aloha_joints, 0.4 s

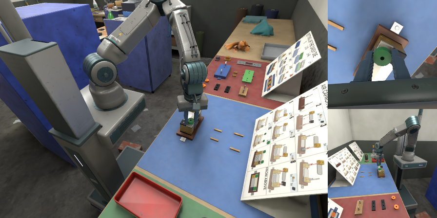R joints 28 54 -72 128 68 56 7, 103 -389 98, 0 -1 -100, -50 87 0, 29. Torso joints 562. Base. Camera -372 -514 588, 67 35 -66, 42 -90 -5
[0.484, 0.949, -1.264, 2.226, 1.190, 0.981, 0.125, 0.26, 0.562, 0.000, 0.000, 0.000]

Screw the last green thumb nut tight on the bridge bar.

[0.445, 1.074, -1.359, 2.229, 1.281, 1.109, 1.033, 0.13, 0.563, 0.000, 0.000, 0.000]
